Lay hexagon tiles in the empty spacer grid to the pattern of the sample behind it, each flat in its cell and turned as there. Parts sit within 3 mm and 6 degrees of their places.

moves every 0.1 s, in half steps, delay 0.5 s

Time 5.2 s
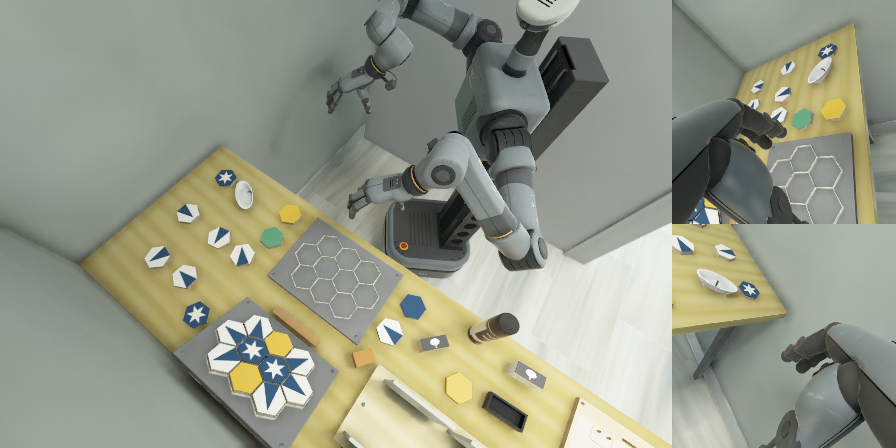C562 R520675444500600499400500507096t517487622i529606624m506607625r482607621e562639530 L535664353499600500600501493096t517513622i529394623m506393625r482393621e625675328

hold
R500496500 L500496500
R500488500e500490500 L500488500e500490500
R500478500e500478500 L500478500e500478500
R502468501e500466500 L502468501e502468501
R502460501e500460500 L502460501e500460500
R500450500e500454500 L502450501e498452499
R499446502e501452498 L500444500e496450499
R500452500e500454500 L500450500e497454501
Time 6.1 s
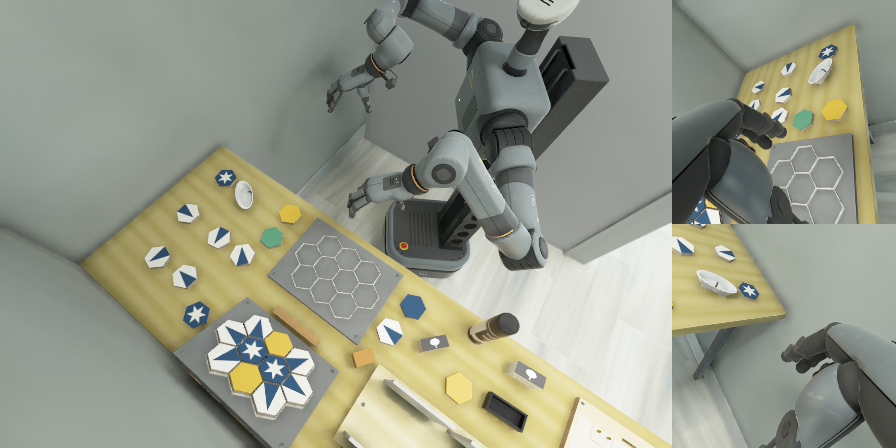C562 R519673444500600499400500507096t517487622i529606624m506607625r482607621e562638530 L535662352499600500600501493096t517513622i529394623m506393625r482393621e624674328

R500456500e500456500 L500456500e500456500
R500456500e500456500 L500458500e500456500
R502456501e500458500 L500456500e500456500
R502460501e500458500 L500460500e500458500
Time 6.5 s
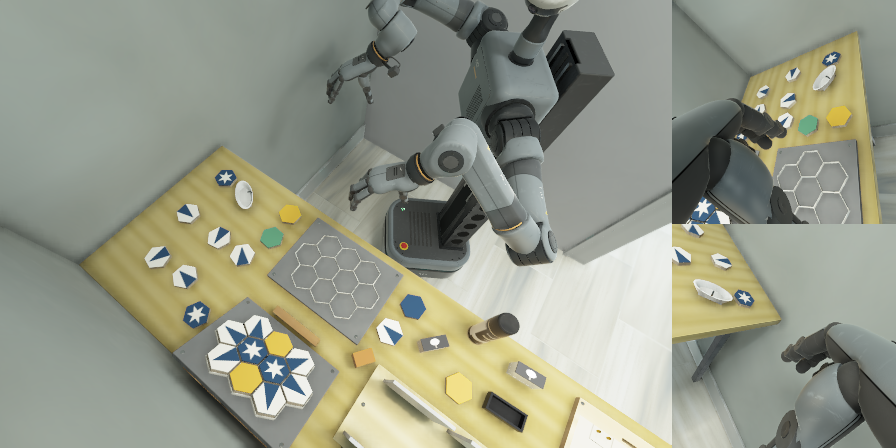C562 R519663444500600499400500507096t517487622i529606624m506607625r482607621e562629530 L535653353499600500600501493096t517513622i529394623m506393625r482393621e624665328

R500460500e500458500 L502460501e500460500
R500460500e500460500 L502460501e500460500
R500458500e500460500 L500458500e500458500
R502460501e500460500 L500460500e500460500
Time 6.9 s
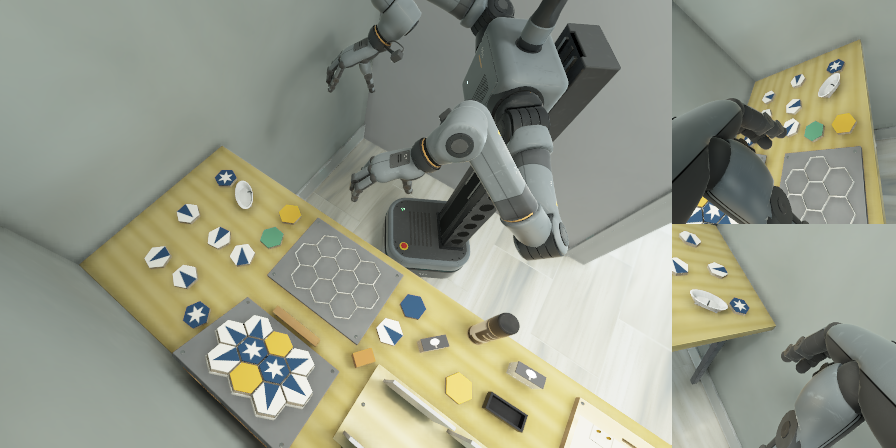C562 R519653444500600499400500507096t517487622i529606624m506607625r482607621e562620530 L535643352499600500600501493096t517513622i529394623m506393625r482393621e624655328

R500460500e500460500 L500460500e500460500
R500460500e500460500 L500460500e500460500
R500460500e500460500 L500460500e500460500
R502462501e500462500 L500462500e500462500
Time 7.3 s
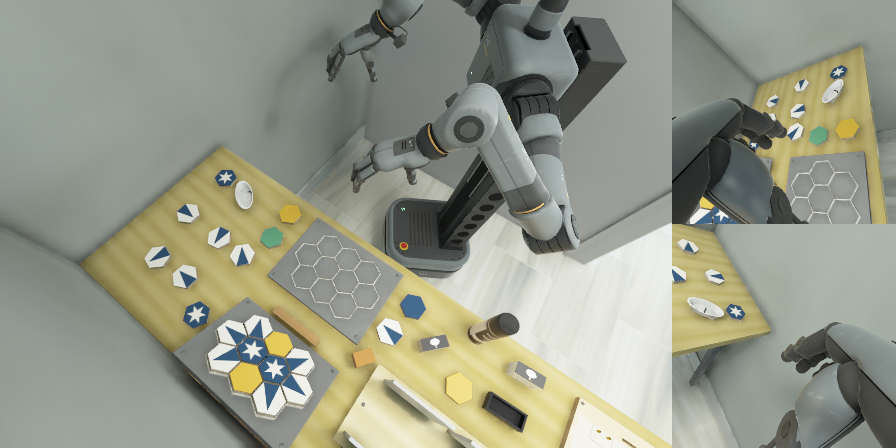C562 R520645444500600499400500507096t517487622i529606624m506607625r482607621e562611530 L535634353499600500600501493096t517513622i529394623m506393625r482393621e624647328

R502466501e499464502 L502464501e500464500
R500460500e500460500 L501460503e500460500
R500458500e500460500 L499460502e500460500
R500462500e500460500 L500462500e502462501
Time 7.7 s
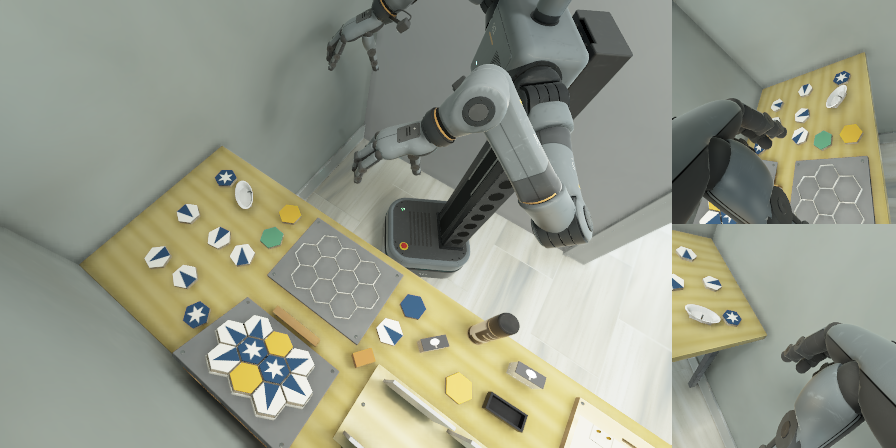C562 R519636444500600499400500507096t517487622i529606624m506607625r482607621e562602530 L535625352499600500600501493096t517513622i529394623m506393625r482393621e624638328

R500470500e499462502 L500470500e504466501
R500480500e499474502 L500480500e504476501
hold
hold
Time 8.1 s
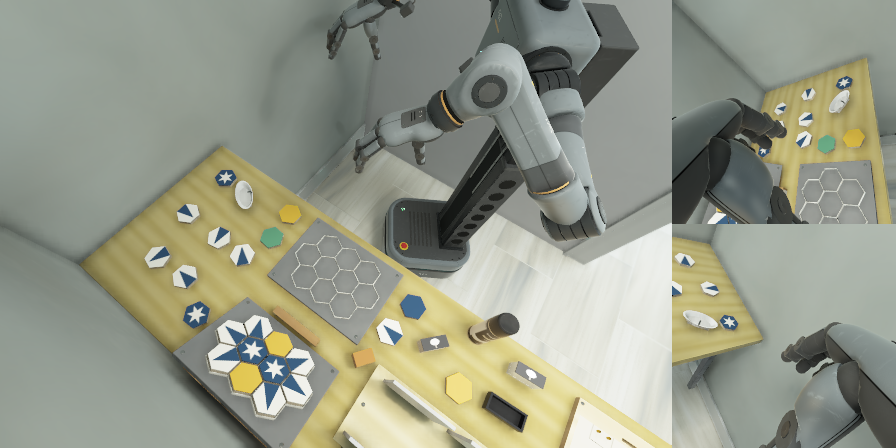C562 R520627444500600499400500507096t517487622i529606623m506607625r482607621e562594530 L535617353499600500600501493096t517513622i529394623m506393625r482393621e624630328

L500498500
hold
hold
hold
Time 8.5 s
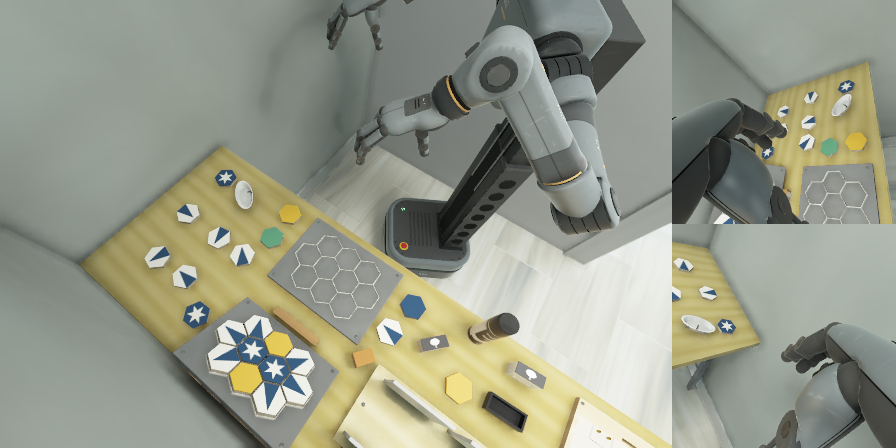C562 R520622444500600499400500507096t517487622i529606623m506607625r482607621e562586530 L535612353499600500600501493096t517513622i529394623m506393625r482393621e625622328

B503500504
B509500512
B516500524
L494502498 B523501534
B529501543
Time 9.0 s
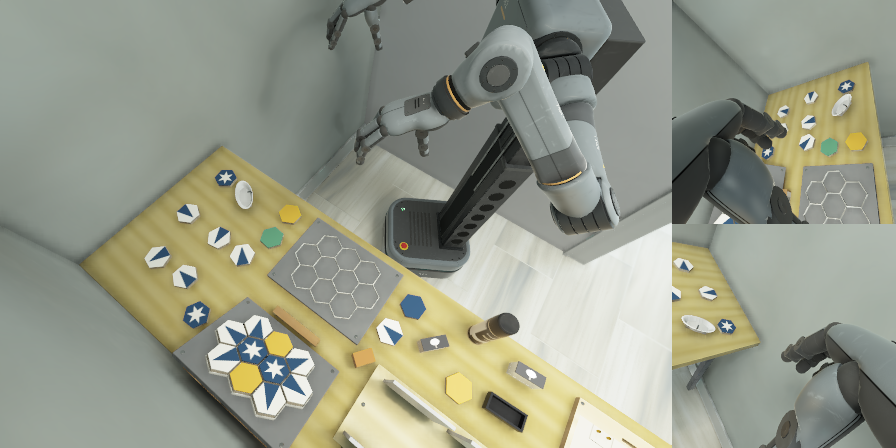C562 R519622444500600499400500507096t517487622i529606623m506607625r482607621e562586530 L535612353499600500600501493096t517513622i529394623m506393625r482393621e625622328

R494502495 B535502550
L498502496 B540502557
R500500497 B545503564
R500500497 L500500497 B549503569
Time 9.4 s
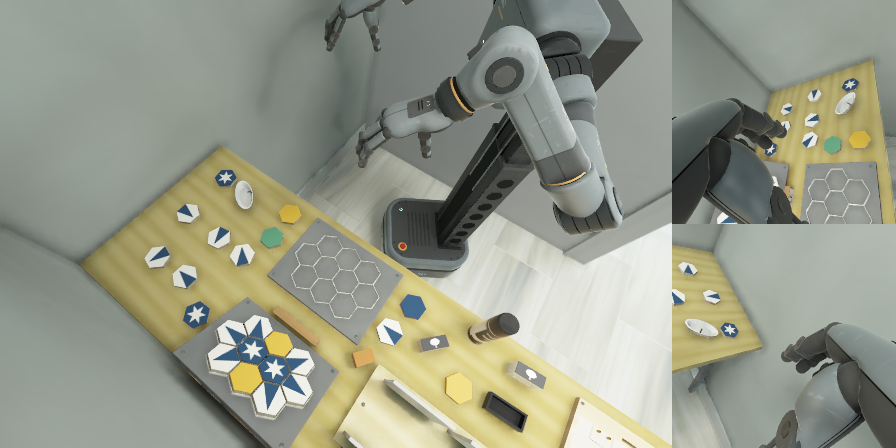C562 R517622441500600499400500504096t517487622i529606624m506607625r482607621e556586528 L536611350499600500600501496096t517513622i529394623m506393625r482393621e625622328

L500500497 B552504574
B555504578
B556504580
B558505581
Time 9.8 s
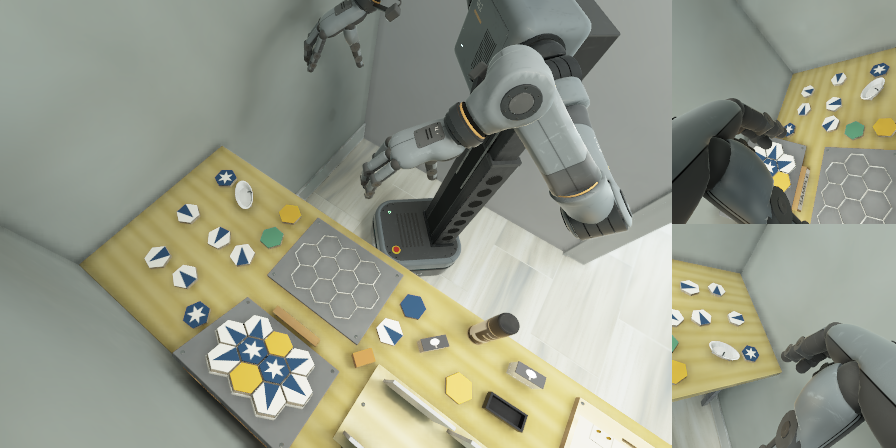C562 R506622421500600499401500489096t517487622i529606624m506607625r482607621e532586513 L537611334499600500599501511096t517513622i529394623m506393625r482393621e630622326

B557505582
B556505579
B555504575
B553504572
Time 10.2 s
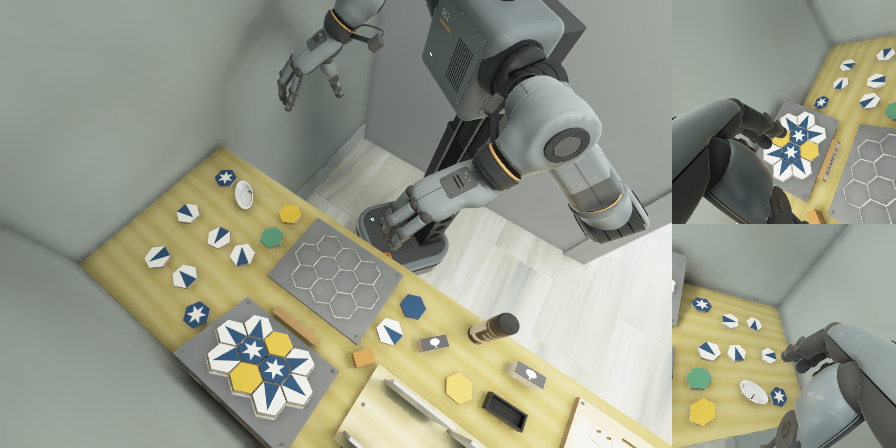C562 R494622390501600499405500468096t517487622i529606623m506607625r482607621e500586486 L544611312499600499595501533096t517513622i529394623m506393625r482393621e636623324

B549504568
B544503563
B540503556
L504498504 B535502548
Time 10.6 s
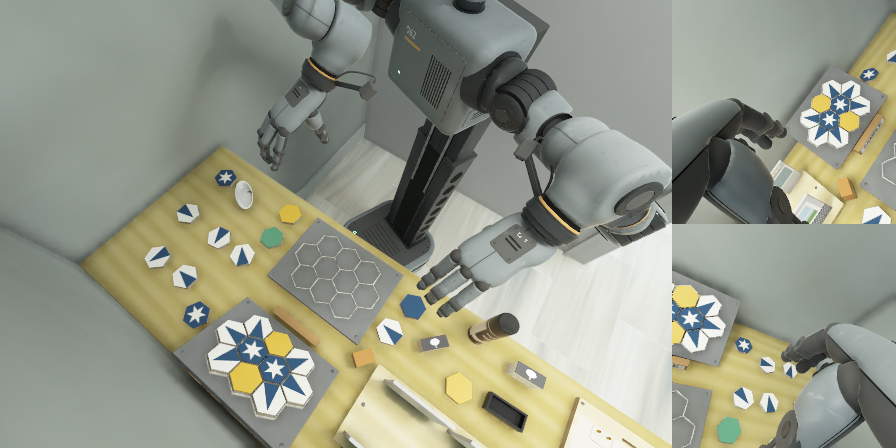C562 R490622353501600500416501446096t517487622i529606623m506607625r482607621e472586447 L558612289500600499584501555096t517513622i529394623m506393625r482393621e644623324

L502498504 B529502540
R500498504 B522502530
B516501522
L500496506 B509501512
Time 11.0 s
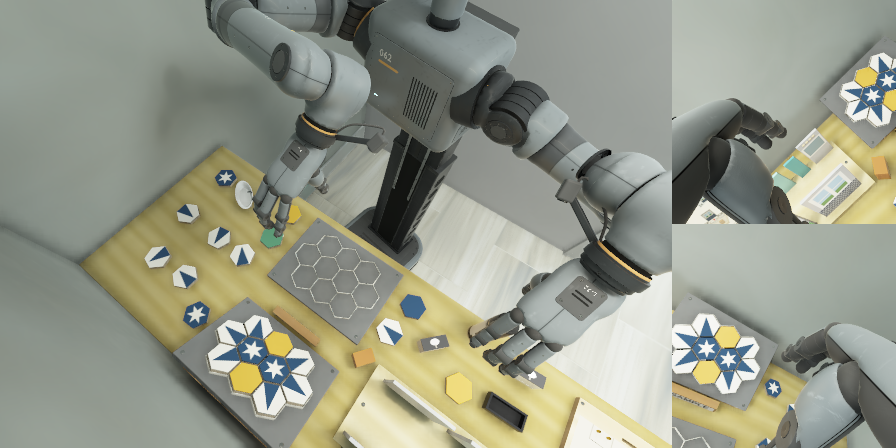C562 R493622321501600500429501429096t517487622i529606623m506607625r482607621e456586410 L573612273500600499570501571096t517513622i529394623m506393625r482393621e650623326

R500498508 L498496506
hold
L500498506
hold
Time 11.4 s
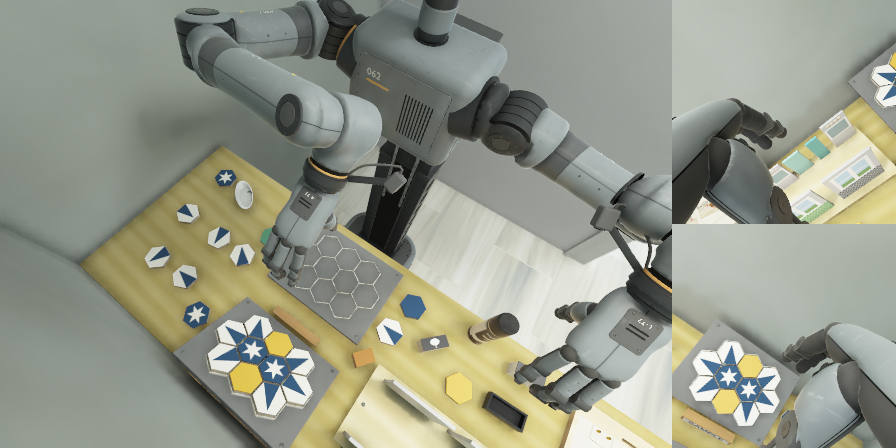C562 R498622304501600500438501421096t517487622i529606623m506607625r482607621e450586386 L583612265500600499562501579096t517513622i529394623m506393625r482393621e653623327

hold
hold
R498500498
hold
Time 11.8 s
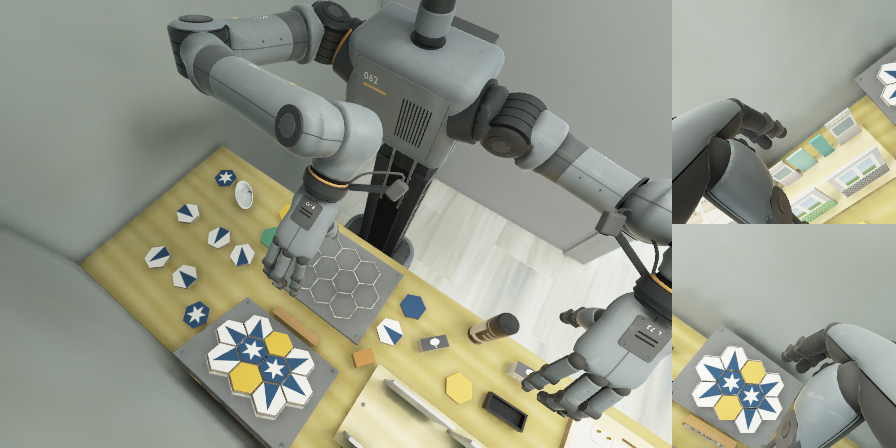C562 R499622300501600500440500420096t517487622i529606623m506607625r482607621e449586382 L584611264500600499559501580096t517513622i529394623m506393625r482393621e653622326

hold
hold
B500500500 E494503
E473516
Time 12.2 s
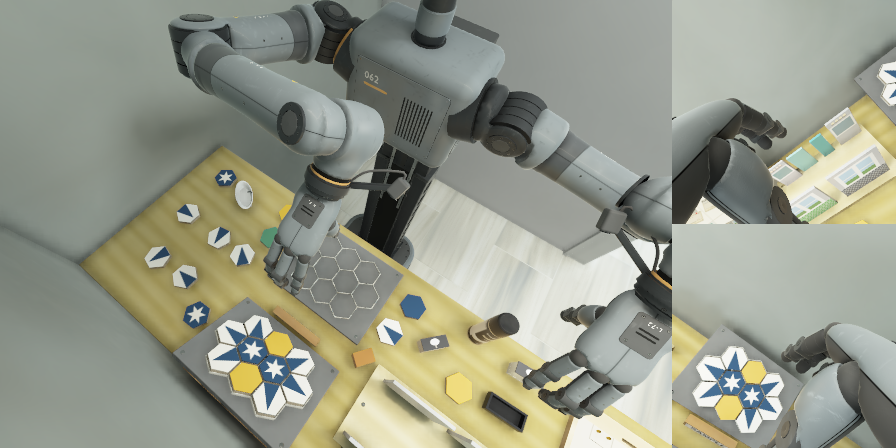C562 R499622300501600500441500420096t517487622i529606623m506607625r482607621e449586382 L585612264500600499559501581096t517513622i529394623m506393625r482393621e653622327

E442535
E411554
E393564
E395562
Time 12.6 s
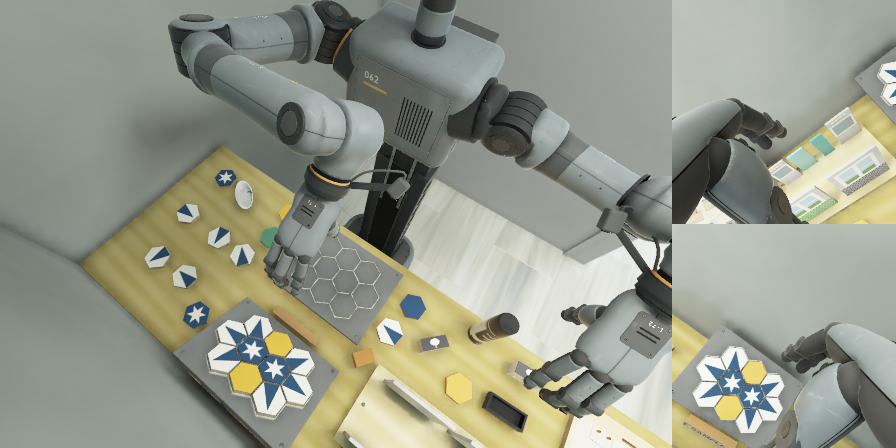C562 R499622300501600500441500419096t517487622i529606623m506607625r482607621e449586382 L585611264500600499559501581096t517513622i529394623m506393625r482393621e654622327

E417549
hold
hold
hold
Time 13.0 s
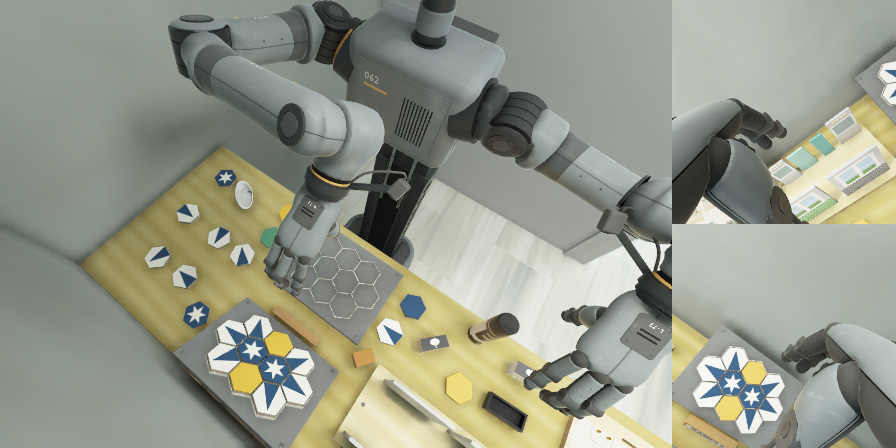C562 R499622300501600500441500419096t517487622i529606623m506607625r482607621e449586382 L585612264500600499559501581096t517513622i529394623m506393625r482393621e654622327

hold
hold
hold
hold
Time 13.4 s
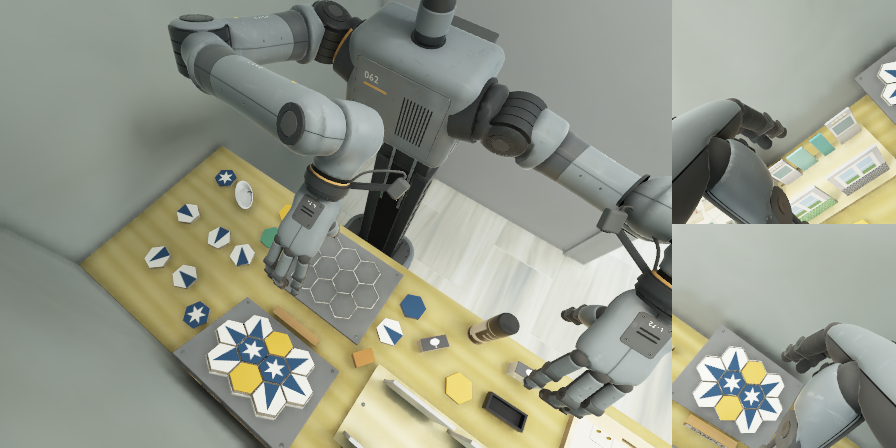C562 R499622300501600500441500419096t517487622i529606623m506607625r482607621e449586382 L585612264500600499559501581096t517513622i529394623m506393625r482393621e654622327

L500502500
L498508497500502500500
L493524493502504499500e496512498
L485544488504506500500e493524497
L479564485504510500500e488536496
L468582482504516500500e482546495
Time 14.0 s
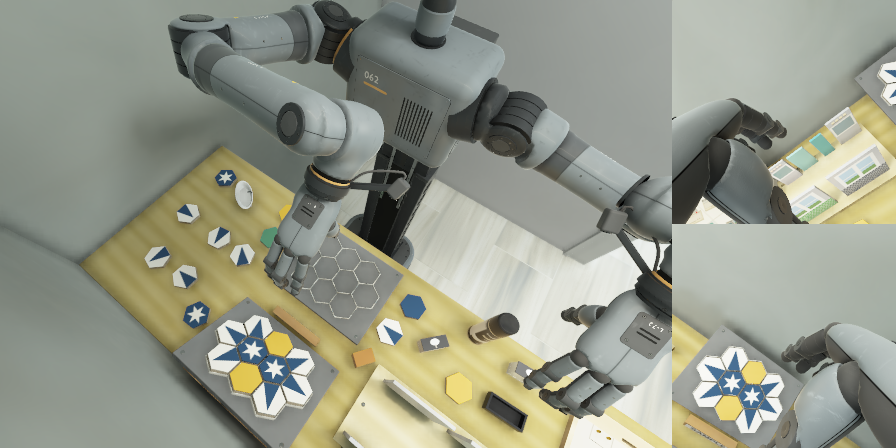C562 R499622300501600500441500419096t517487622i529606623m506607625r482607621e449586382 L585612264500600499559501581096t517513622i529394623m506393625r482393621e654622327

L454598486504520500500e477552493
L440608495504524500500e472558494
L426614506504528500500e465562493
L412616517503532501500e461562494
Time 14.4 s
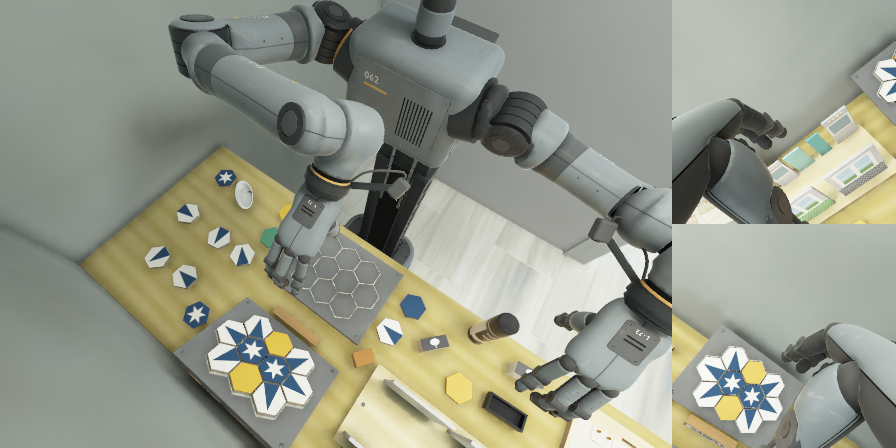C562 R499622300501600500441500419096t517487622i529606623m506607625r482607621e449586382 L584617263500600501561499579096t517513622i529394623m506393625r482393621e653625327

L398614529500536500500e455562493
L392606542498538501500e452560495
L389596553498540504500e448556497
L395580561496538505500e452550499
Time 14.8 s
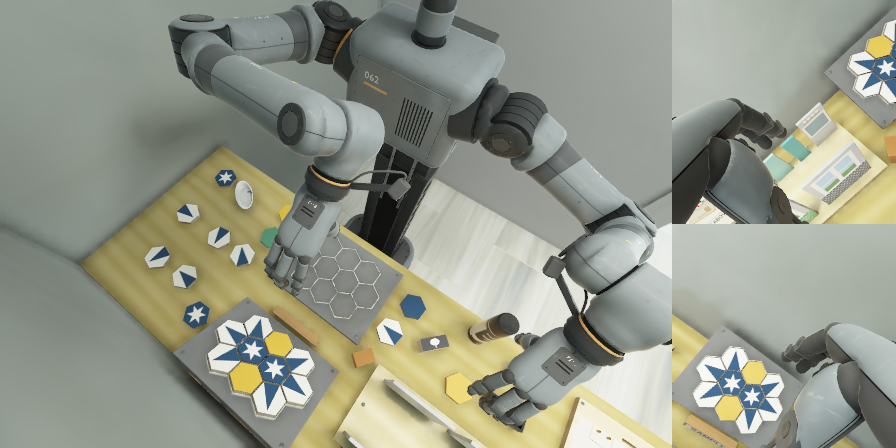C562 R499622300501600500441500420096t517487622i529606623m506607625r482607621e449586382 L574637260501600504572496569096t517513622i529394623m506393625r482393621e648636325

L401566564496536505500e455542500
L415550560496532505500e460534499
L433536551496524505500e468526501
L453524539496518505500
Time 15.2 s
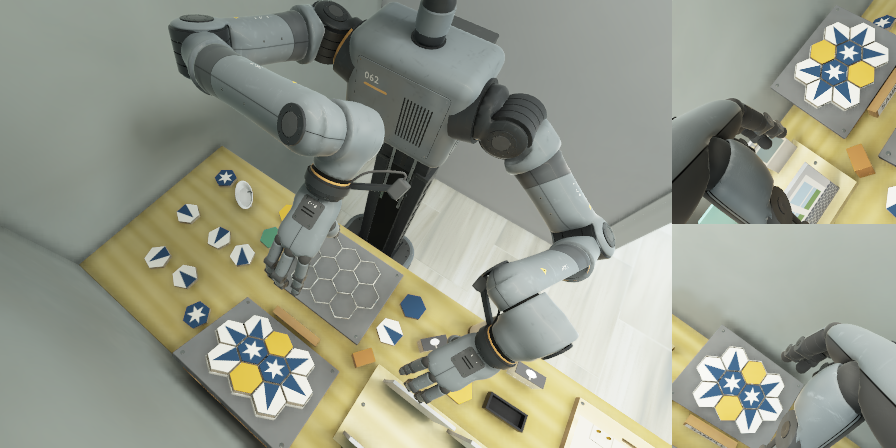C562 R499622300501600500441500420096t517487622i529606623m506607625r482607621e449586382 L554661265503600505587494549096t517513622i529394623m506393625r482393621e639648323

L473512524498510504500
hold
L499500503
hold
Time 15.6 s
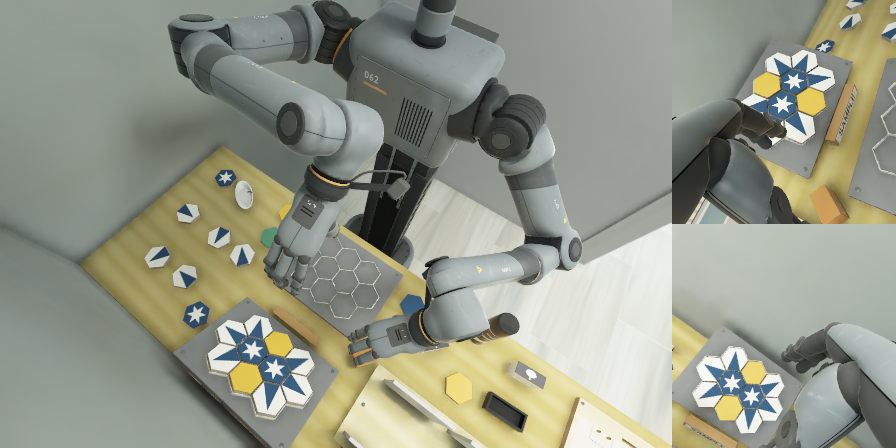C562 R499622300501600500441500420096t517487622i529606623m506607625r482607621e449586382 L532676278502600502597498524096t517513622i529394623m506393625r482393621e629657323

hold
L500500500
R501502502502500499500
R505508504503502493500
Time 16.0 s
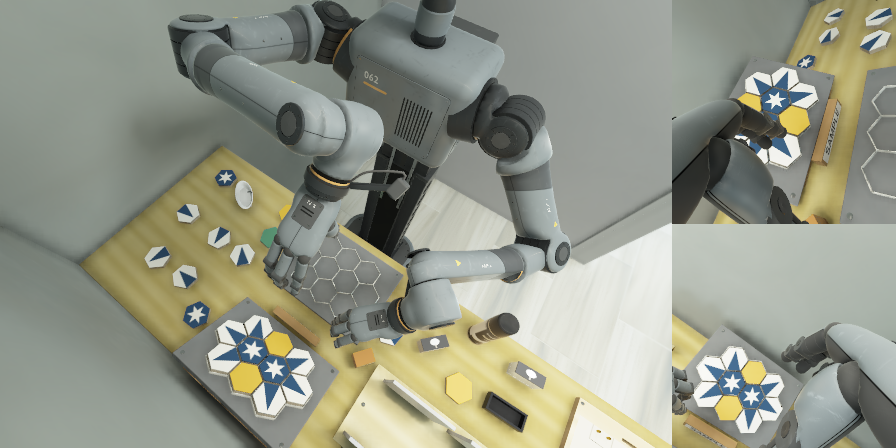C562 R499622300501600500441500419096t517487622i529606623m506607625r482607621e449586382 L525680283500600500599500515096t517513622i529394623m506393625r482393621e626660323

R510514505504502488500
R515520509508504483500e496512500
R520528513511506476500e496514500 L500500500500502500500
R526532515514508470500e494522499
R531534519518510465500e493526500
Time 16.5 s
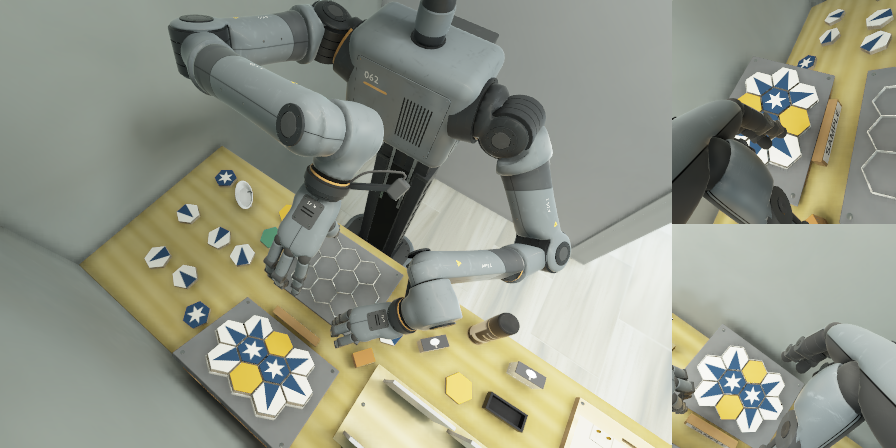C562 R500622300502600501441501420096t517487622i529606623m506607625r482607621e449586382 L525680283500600500599500516096t517513622i529394623m506393625r482393621e626660323

R537534522521514458500e493530500
R542534526525516454500e491538501
R545528526529520449500e493540500
R548522524533524444500e490548504
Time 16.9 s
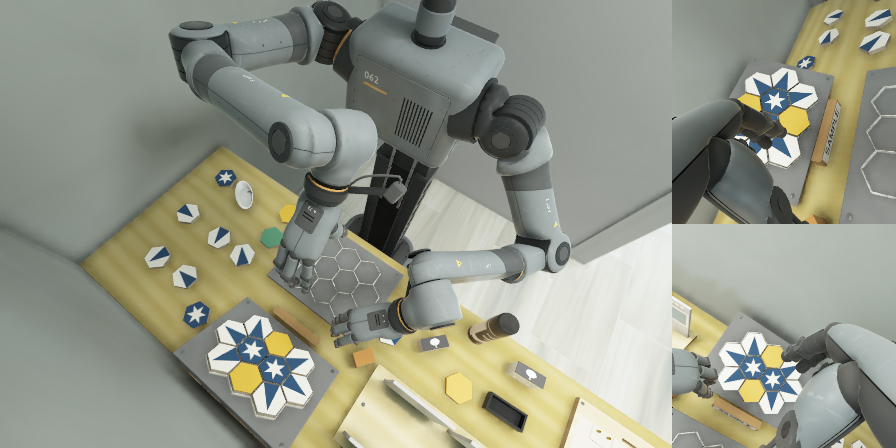C562 R503626302514599506439513422096t517487622i529606623m506607625r482607621e448589382 L526680283500600500599500515096t517513622i529394623m506393625r482393621e626660323

R550514523536528440500e492550505
R548504520541530437500e492552505
R541494512546534434500e494558506
R535484504551538430500e495562510
